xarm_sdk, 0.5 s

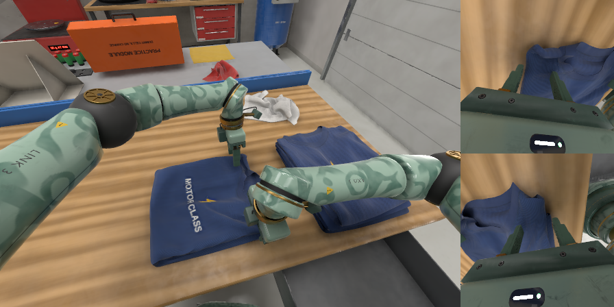R 335 -60 872, 12 4 -99, -94 -31 -13, 60. L 554 11 869, -16 -6 -99, -94 -30 17, 55. Base. Head 3 49. Camera 159 4 1334, 66 3 -75, 5 -100 0
right.set_servo_cartesian([334.7, -59.7, 872.3, -172.5, 0.1, -71.9])
right.set_gripper_position(460)
left.set_servo_cartesian([554.2, 11.3, 868.9, 170.3, -0.5, -72.5])
left.set_gripper_position(423)
base.move(0.0, 0.0, 0.0)
head.move(2.8, 48.7)

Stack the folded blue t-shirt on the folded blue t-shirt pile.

right.set_servo_cartesian([331.2, -58.6, 851.6, -172.5, 0.3, -71.8])
left.set_servo_cartesian([553.6, 13.4, 849.0, 170.4, -0.5, -72.4])
base.move(0.1, 0.1, 0.0)
